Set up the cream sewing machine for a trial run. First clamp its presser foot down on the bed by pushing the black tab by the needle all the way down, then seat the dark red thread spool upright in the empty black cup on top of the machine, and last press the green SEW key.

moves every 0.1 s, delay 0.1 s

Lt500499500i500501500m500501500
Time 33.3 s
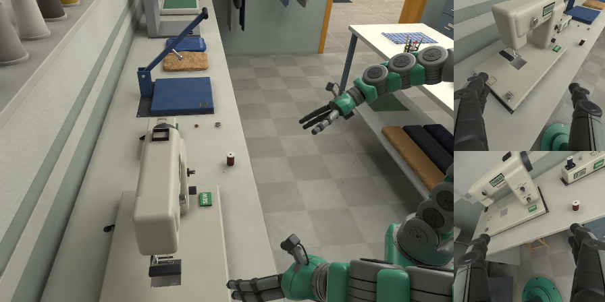C537 R570645471418553477502542591126t500425646i512574647m488574647e680588459 L520645347444560557573503568126t500575645i512426647m488426647e614584282

R497502502t500506500i500494500m500494500 Lt500494500i500506500m500506500
R493506505501501500500t500512500i500489500m500489500 Lt500488500i500512500m500512500
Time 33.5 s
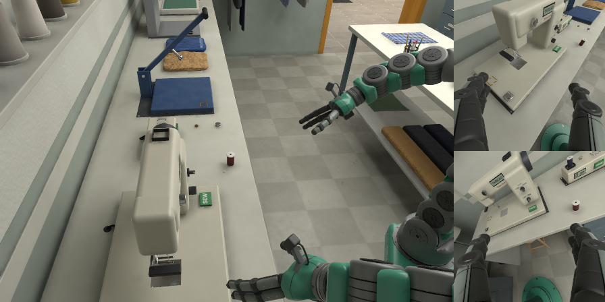C537 R570645471418553477502542591126t500425646i512574647m488574647e680588459 L520645347444560557573503568126t500574646i512427647m488427647e614584282

R488512508503503499500i500489500m500489500 Lt500488500i500512500m500512500
R482518511504504499500t500510499i500490499m500490499 Lt500490500i500511500m500511500
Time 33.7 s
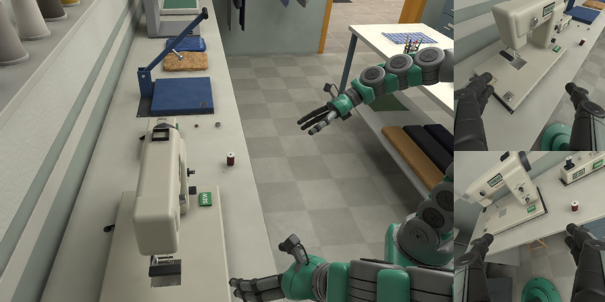C537 R568647473418553479503541591115t500433646i512565647m488565647e679589460 L520645347444560557573503568115t500567646i512435647m488435647e614584282

R477522514505505499500t500507500i500489500m500489500 Lt500493500i500511500m500511500
R475526515506507499500t500506500i500489500m500489500 Lt500495500i500511500m500511500
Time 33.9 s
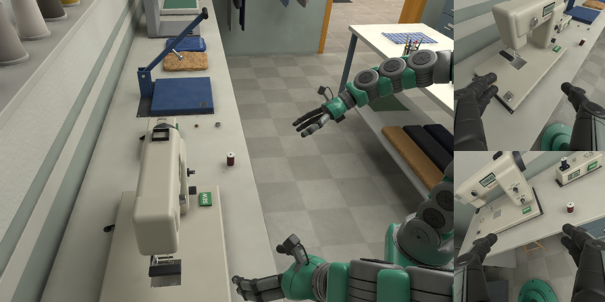C537 R563651475418555483506538592104t500439646i512560647m488560647e675589462 L520645347444560557573503568103t500561646i512441647m488441647e615584282

R473527517507508499500t500505500i500488500m500488500 L497501500500499500500t500495500i500511500m500511500
R472527516508509499500t500506500i500490500m500490500 L491503501500497500500t500494500i500509500m500509500
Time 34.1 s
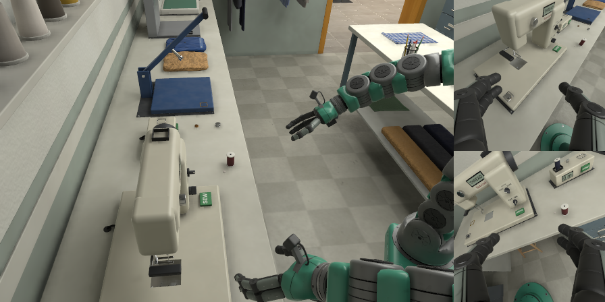C537 R558657479418556490511534594093t500442646i512553647m488553647e670591465 L520645347444560557573503568093t500558646i512448647m488448647e615584282

R472527516509509498500t500507500i500496500m500496500 L484506502500494500500t500493500i500504500m500504500
R473527516509509498500t500508500i500497500m500497500 L478507502501491500500t500492500i500503500m500503500
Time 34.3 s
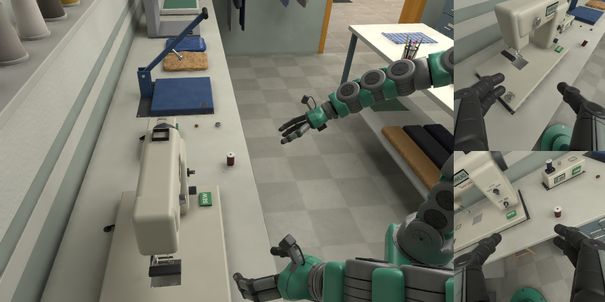C537 R552663483418557497517528594084t500446646i512547647m488547647e664592468 L518646347443560556571503570084t500554646i512453647m488453647e613584283

R473527516509510498500t500498500 L475508502501489500500t500501500i500502500m500502500
R472527516509510499500t500504500i500492499m500492499 L474508502501487500500t500493500i500510499m500510499
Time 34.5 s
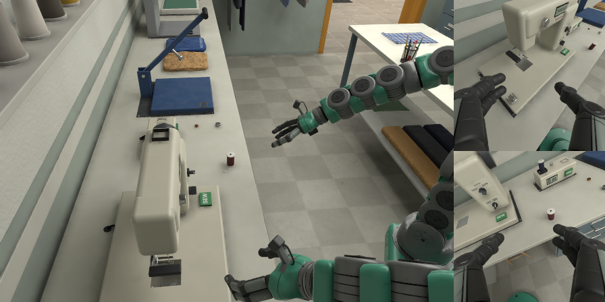C537 R545670488420559508525520595079t500450646i512546647m488546647e652594470 L511648347438560551565502576079t500550646i512454647m488454647e607582288

R472527516509509499500t500501500i500499500m500499500 L474508502501486500500t500498500i500501500m500501500
R473528517508509498500t500506500 L475509502500486500500i500500499m500500499
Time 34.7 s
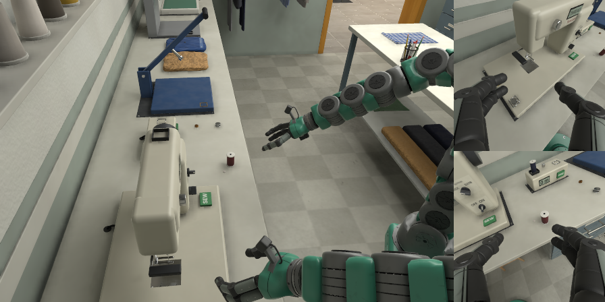C537 R540674491420559515529516594076t500449646i512543646m488543646e648595471 L507649348435560546559502581073t500549646i512458646m488458646e605581291

R473528516508509498500 L475510503500486500500t500498499i500496500m500496500
R472527516508508499500 L473509502501486500500
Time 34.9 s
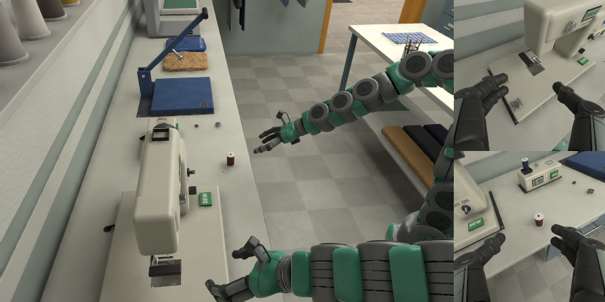C537 R533682496423559525537509593074t500453646i512544647m488544647e634599473 L500652348430560538548501588074t500547646i512457646m488457646e599578301

R474525515507507499500 L474509502501487500500
R478522514505506499500 L475507502501488500500
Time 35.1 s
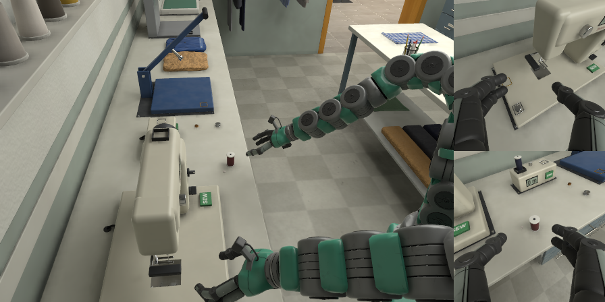C537 R527687499425558531541504591073t500454646i512544647m488544647e625603474 L494654348427560531540500592073t500546645i512456646m488456646e595578308

R483517511504505500500 L479507502500491500500
R488512508503503500500 L485505502500494501500
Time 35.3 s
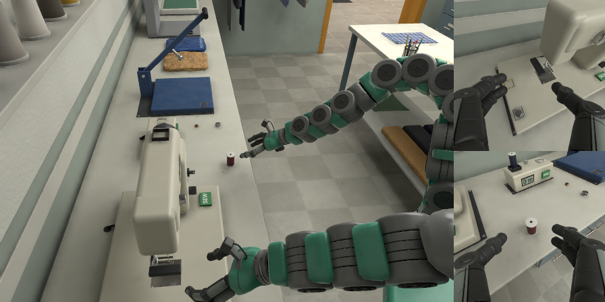C537 R524690502426558534543502590073t500454646i512544647m488544647e621604474 L490655349425561527534500594073t500545645i512456646m488456646e593577312

R493507503 L491502501500497501500
R497502501
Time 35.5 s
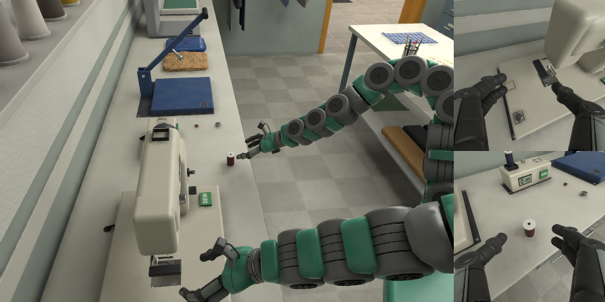C537 R522692503427558536545500590073t500454646i512544647m488544647e617606475 L487656349424560525531500595073t500545645i512456646m488456646e590578316

R499501500500501500500
hold
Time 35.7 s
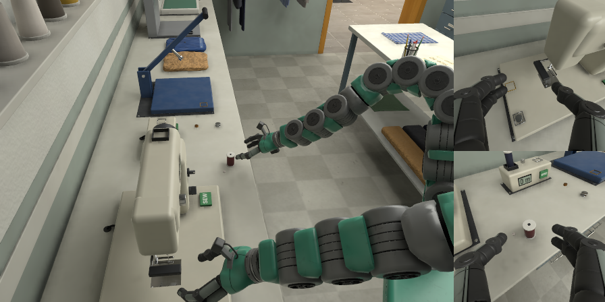C537 R521693503427557537545500589073t500454646i512544647m488544647e616607475 L487656349424560524531500595073t500545645i512456646m488456646e589578317

Rt500499500
R499502501t500504500i500494500m500494500 L495503501
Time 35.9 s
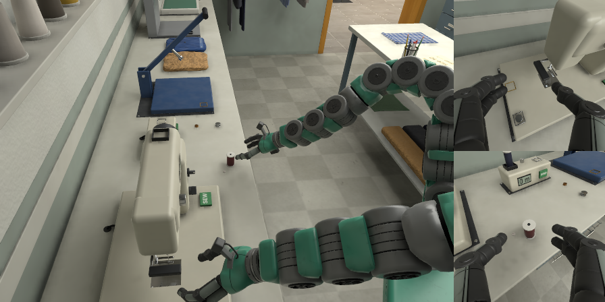C537 R521693503427558537545500589073t500454646i512544647m488544647e616607475 L487656349424560524531500595073t500545645i512456646m488456646e589578317

R496505502t500510500i500488500m500488500 L488509503
R493509503t500510500 L480516506
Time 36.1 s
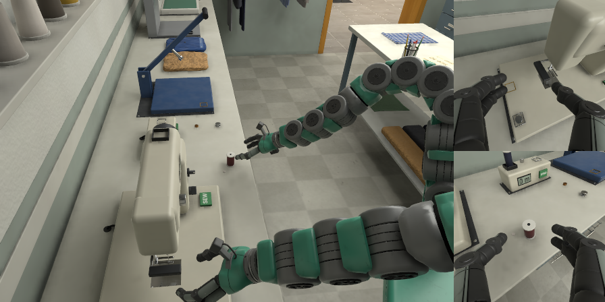C537 R521694504427558537545500589066t500457646i512540647m488540647e615608476 L484658350424560524531500595073t500545645i512456646m488456646e586579317

R490513505t500511500i500495500m500495500 L473522509
R489515506t500505500i500495500m500495500 L471524510
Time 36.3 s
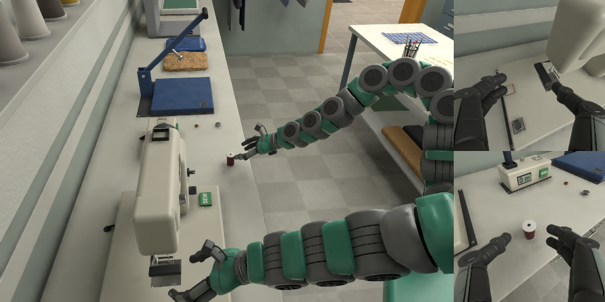C537 R519695504427558537545500589055t500462646i512535647m488535647e614609476 L480661351424560525531500595073t500545645i512456646m488456646e583579318

R489514505t500501500i500499500m500499500 L473524508
R489512505t500504499i500495499m500495499 L480522506
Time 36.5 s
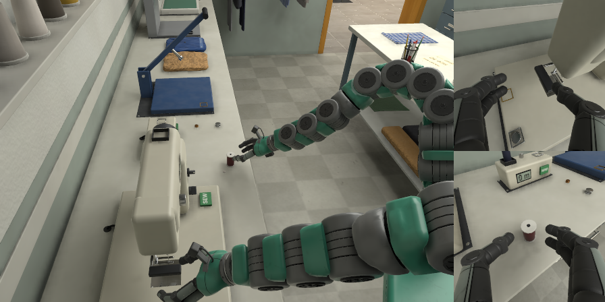C537 R517699505427558537545500589050t500466646i512533647m488533647e611612478 L474666353424560525531500595073t500545645i512456646m488456646e574582319

R490512505t500502500i500499500m500499500 L490518504
R490512505t500505499i500497500m500497500 L496516502
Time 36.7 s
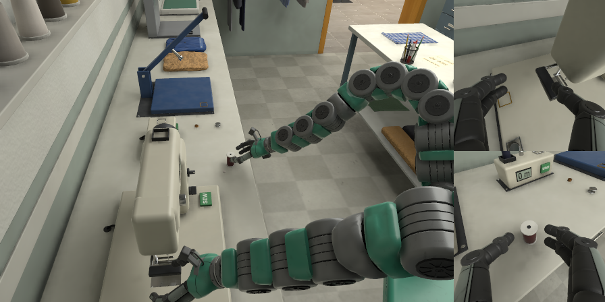C537 R514702507427558537545500589046t500468646i512531646m488531646e608616481 L470671355424560525531500595073t500545645i512456646m488456646e566586320

R490512504t500500499i500500501m500500501 L499515500
R492511503t500499500i500499500m500499500 L500515500
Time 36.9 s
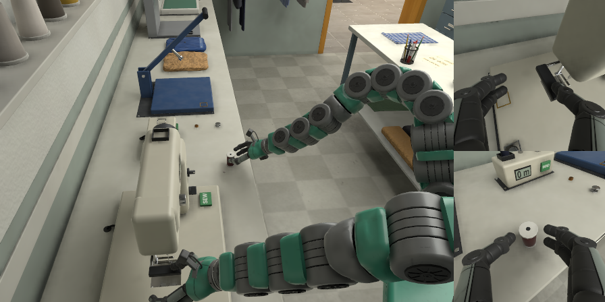C537 R512705508427558537545500589044t500470645i512531647m488531647e606618482 L469674355424560525531500595073t500546645i512456646m488456646e564588319

R495508503t500500501i500499500m500499500 L501515500
R497505502t500504501i500494500m500494500 L501515500
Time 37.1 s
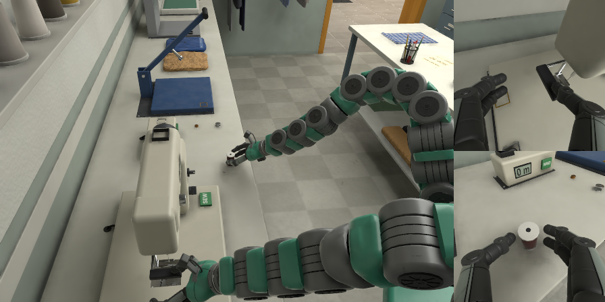C537 R511707509427558537545500589045t500468645i512530647m488530647e605620483 L470678355424560525531500595073t500546645i512456646m488456646e562590318

R498502500t500505500 L500513500t500500501
Rt500506500i500495500m500495500 L499509500
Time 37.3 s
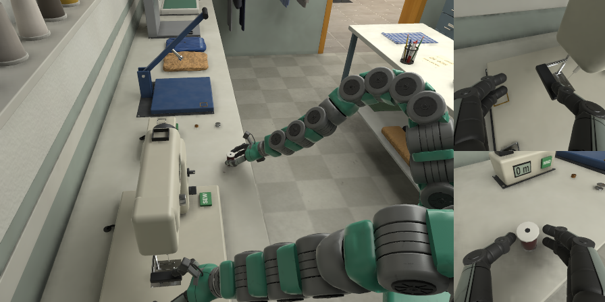C537 R510707509427558537545500589038t500471646i512527647m488527647e604621483 L470681355424560525531500595073t500546645i512456646m488456646e560592317

Rt500506500i500494500m500494500
Rt500506500i500494500m500494500
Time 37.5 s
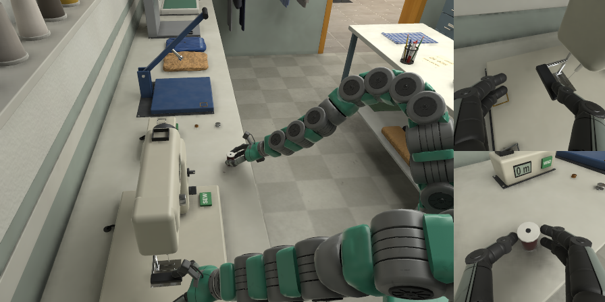C537 R510707509427558537545500589033t500475646i512524647m488524647e604621483 L470681355424560525531499595073t500546646i512456646m488456646e560592316

Rt500506500i500494500m500494500
Rt500506500i500494500m500494500
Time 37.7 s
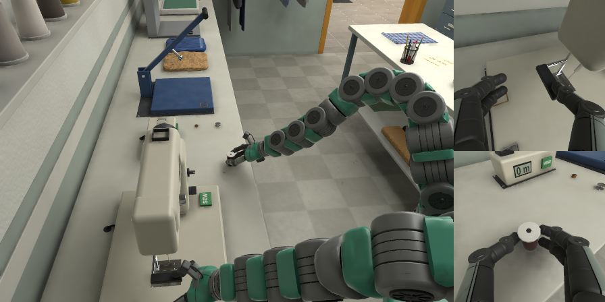C537 R510707509427558537545500589027t500477646i512521647m488522647e604621483 L470681355424560525531499595073t500546646i512456646m488456646e560592316

Rt500501500i500497500m500499500
Rt500505498i500496498m500496498
Rt500509496i500493497m500493497
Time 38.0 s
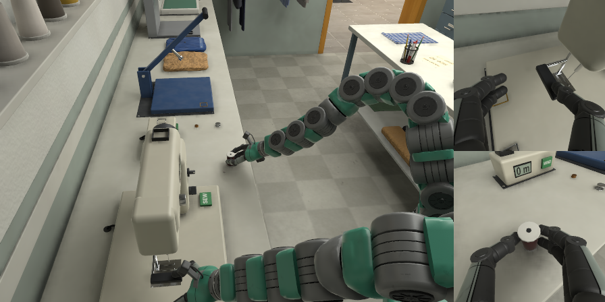C537 R510707509427558537545500589025t500478646i512520648m488521647e604621483 L470681355424560525531499595073t500546646i512456646m488456646e560593316

R500500500t500513495i500491497m500491497
hold
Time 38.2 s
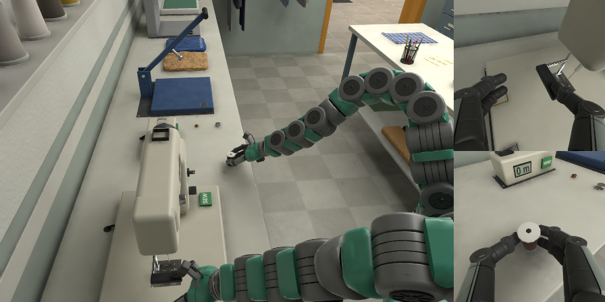C537 R510707509427558537545500589024t500479646i512519647m488520647e604621483 L470681355424560526531499595073t500546646i512456646m488456646e560593316

Rm500491497 Li500501500m500501500
R500494500 L501499500t500494500i500506500m500506500
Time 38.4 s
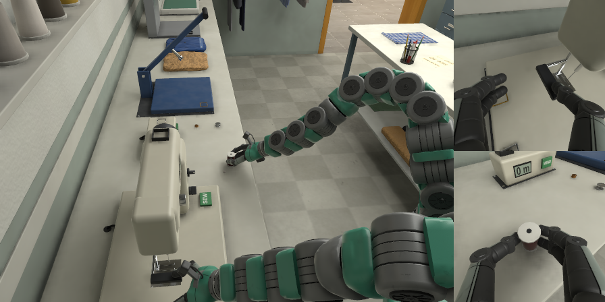C537 R510707509427558537545500589023t500479645i512519647m488520647e604621483 L470681355424560526531499595073t500546646i512456646m488456646e560593316

R500485499 L503490501498501500500t500488500i500512500m500512500
R498472496500499500500 L513483502499503500500i500512500m500512500
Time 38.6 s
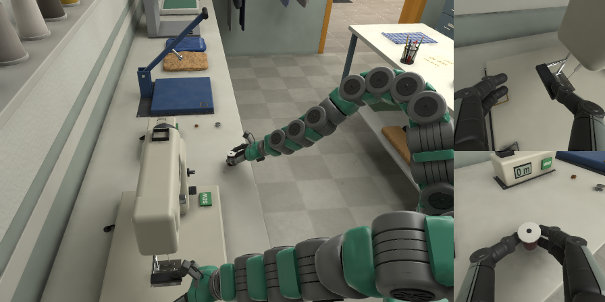C537 R510705509427558537545500589023t500479645i512519647m488520647e604620483 L470680355424560525531499595068t500543646i512458646m488458646e560592316

R496461491 L526482502500504501500t500488500i500512500m500512500
R493457483500497500500 L537485505500505501500t500488500i500512500m500512500
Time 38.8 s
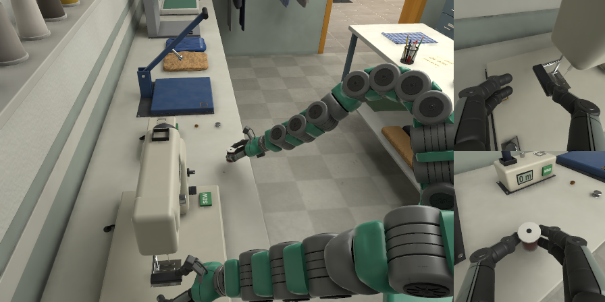C537 R510698507427558537545500589023t500479645i512519647m488520647e605615480 L474676355425560527533500594052t500536646i512466646m488466646e564590316

R489458475500495500500 L543488511500506500500t500488500i500512500m500512500
R487458472500494500500 L540491522500507500500t500487500i500512500m500512500
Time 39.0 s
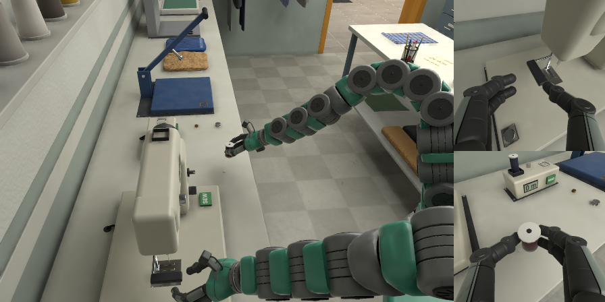C537 R508689503426558535542500591023t500479645i512519647m488520647e604607473 L482673356425559530537500593039t500528646i512473647m488473647e571588314

R487460470500493500500 L530496534500508500500t500497500i500501500m500501500
R487461469500492500500 L520500544501509500500t500495498i500503499m500503499
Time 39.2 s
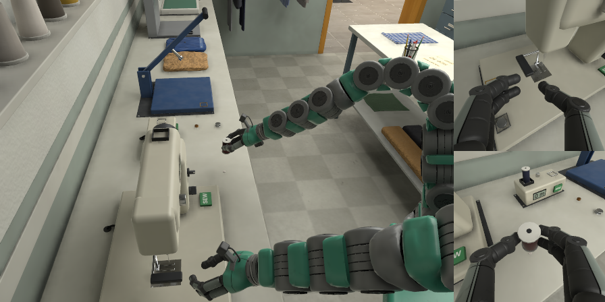C537 R504678495424558530537500593023t500479645i512519647m488520647e603596462 L492671364427559534543500590024t500521646i512480647m488480647e580586315

R487461468500491500500 L513503551501509501500t500497500i500503500m500503500
R487461469500491501500 L509505554501509501500t500495500
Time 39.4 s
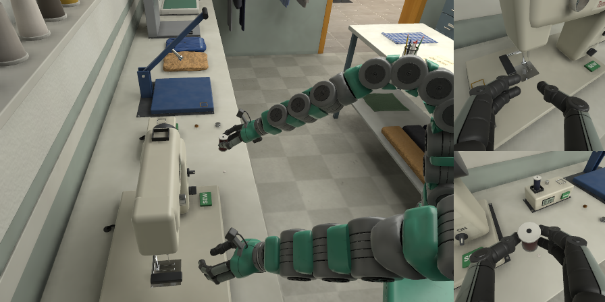C537 R502672490423558527533500594023t500479645i512519647m488520647e603594459 L494672372428558538547500588024t500520645i512479646m488479646e580586317

R486459470500491501500 L508505555501509501500i500504501m500504501
R486460469499491500500 L508505555501508501500t500499500i500501500m500501500
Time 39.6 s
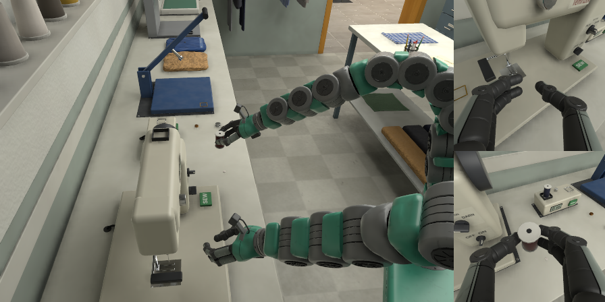C537 R498661481421557521525499597023t500479645i512519647m488520647e604586450 L497673387431558544554500584018t500517646i512482647m488482647e577587327

R487461470499491500500 L508505555501508500500t500495498i500504499m500504499e490505534
R487461470500491501500 L507505555501508500500t500499500i500501500m500501500e490505534
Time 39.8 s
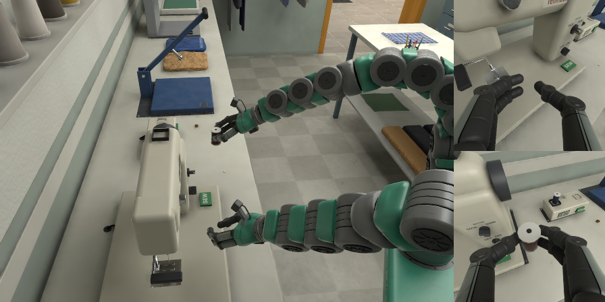C537 R496654476420558517521500598023t500479645i512519647m488520647e604584447 L498674396433557546557500582017t500517645i512483647m488483647e576587330

R486460470500491501500 L508505555501508501500t500496499i500503499m500503499e490507533
R486461470499491500500 L508506553501507501500t500494498i500505498m500505498e492507533
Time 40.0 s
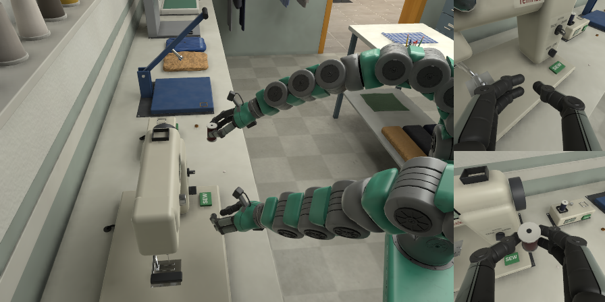C537 R492644467419558511513499599023t500479645i512519647m488520647e604579440 L501675411436557551563500578013t500514645i512484646m488484646e574589343

R486460470499491500500 L507505550501506501500t500502500i500501500m500501500
R487462471500492500500 L506503541501505501500t500503501
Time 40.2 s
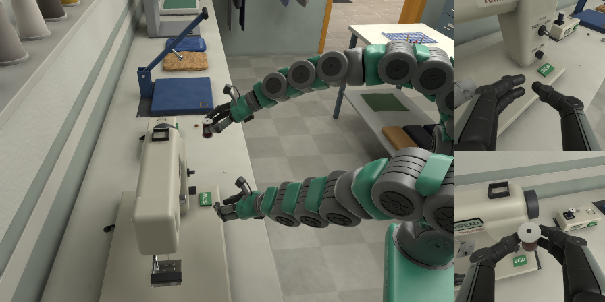C537 R490637462419558507508500600023t500479645i512519647m488520647e603578438 L502676419437557553565501576008t500511644i512487645m488487645e573589347

R488464473500494501500 L505503529501503500500t500505502
R490471478499496501500 L502503517
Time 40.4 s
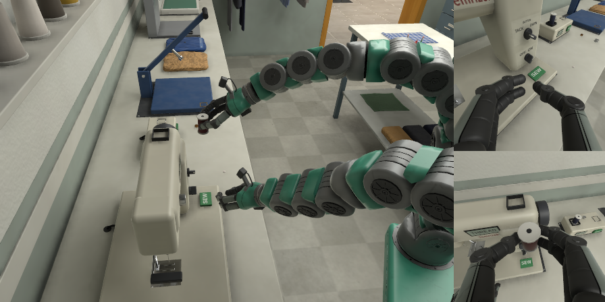C537 R486627454418558503503499600023t500479645i512519647m488520647e602574433 L504676429439556556567500574012t500515645i512486646m488486646e573591356

R493480484499497500500 L501502507500501500500
R495488492500498500500 L500500501
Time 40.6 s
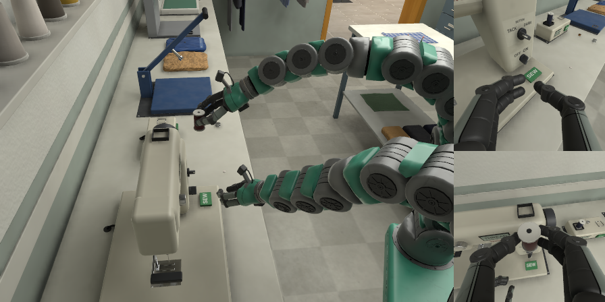C537 R485623451418558501501500600023t500479645i512519647m488520647e602573431 L504677430439556556568500574013t500516646i512486646m488486646e573591357

hold
R500500500
